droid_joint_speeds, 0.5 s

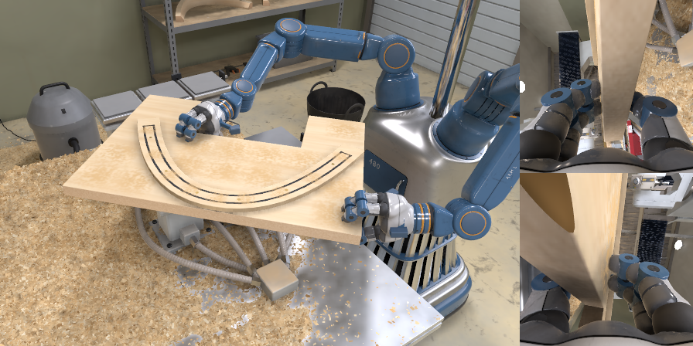R joints 38 69 60 82 -7 -17 -70, 761 -136 268, 92 37 -13, 12 4 99, 20, tips 0 -31 117, 15 11 113, -15 13 112. L joints 33 37 2 100 -83 -60 28, 605 288 259, 80 -59 -8, -7 4 -100, 19, tips 0 27 117, 17 -13 113, -13 -15 115. Torso joints 57. Camera 1101 742 855, -42 -68 -60, -85 53 1

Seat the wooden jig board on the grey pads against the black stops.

[0.13, -0.02, 0.02, -0.10, -0.02, 0.00, 0.03, 0.95, 0.000, 0.000, 0.000, 0.000, 0.000, 0.000, 0.000, 0.000, 0.000, -0.25, 0.25, 0.09, -0.36, 0.16, 0.30, 0.05, 0.96, 0.000, 0.000, 0.000, 0.001, -0.002, 0.000, 0.000, 0.000, 0.000, -0.001]
